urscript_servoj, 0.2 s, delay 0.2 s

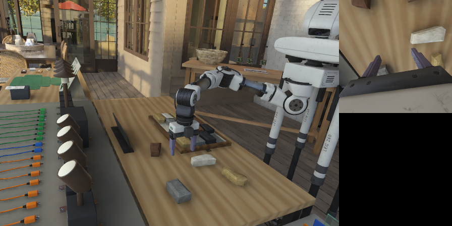R joints 39 104 -99 79 107 -85 126, 829 1 95, -3 0 -100, -100 -4 3, 83. Torso joints 583. Base. Camera 1261 737 564, -41 -84 -35, -91 41 8
servoj([0.6845, 1.8217, -1.7332, 1.3854, 1.8725, -1.4878, 2.1925])
rq_move(64)
set_torso([0.583])
set_base([0.000, 0.000, 0.0000])

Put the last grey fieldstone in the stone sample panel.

servoj([0.3458, 1.7666, -1.7725, 1.0331, 1.8361, -1.4980, 2.1642])
